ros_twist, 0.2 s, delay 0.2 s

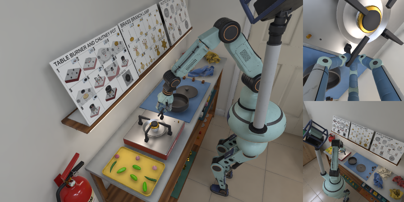R 447 289 981, 28 0 -96, 96 0 28, 2, tips 0 -15 146, 5 3 145, -5 3 145. Base. Camera 28 1108 1791, 40 -67 -62, -88 -46 -7

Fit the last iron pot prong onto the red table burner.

twist: {linear: {x: 0.037, y: 0.002, z: -0.017}, angular: {x: 0.00, y: 0.41, z: 0.00}}
gripper: {position: 0.016}
thumb: {thumb_x: 0.000, thumb_y: 0.000, thumb_z: 0.000}
index: {index_x: 0.000, index_y: 0.000, index_z: 0.000}
middle: {middle_x: 0.000, middle_y: 0.000, middle_z: 0.000}
cmd_vel: {linear: {x: 0.000, y: 0.000}, angular: {z: 0.00}}
